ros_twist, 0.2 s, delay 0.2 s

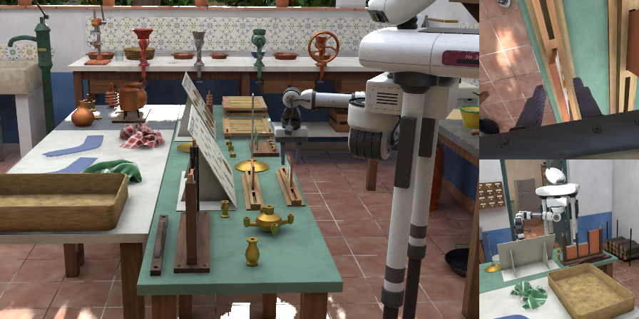R 589 -291 104, 0 -2 -100, 87 50 -1, 40. Base. Camera -144 1582 690, 43 -86 -28, -89 -45 1

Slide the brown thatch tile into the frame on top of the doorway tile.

twist: {linear: {x: 0.000, y: 0.000, z: -0.003}, angular: {x: 0.00, y: 0.00, z: 0.00}}
gripper: {position: 0.003}
cmd_vel: {linear: {x: 0.000, y: 0.000}, angular: {z: 0.00}}
